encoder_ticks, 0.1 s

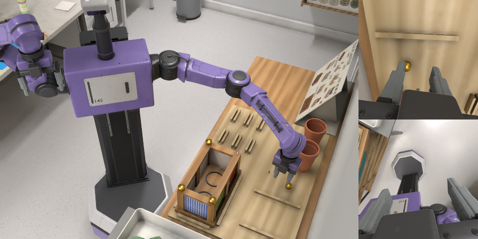R joints 169 28 51 75 41 -160 108, 374 -200 600, 0 0 -100, 0 -100 0, 94. L joints 79 65 99 51 -60 -104 -27, 534 602 118, 0 -1 -100, -72 -69 1, 42. Torso joints 760. Base. Camera 1416 23 1454, -68 13 -72, 20 98 -1
3974,2370,2629,2905,2517,227,3278,94,2945,2786,3173,2634,1369,860,1739,42,760,0,0,2048

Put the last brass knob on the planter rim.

3974,2371,2630,2907,2515,228,3278,94,2921,2758,3155,2509,1361,923,1917,42,760,0,0,2048
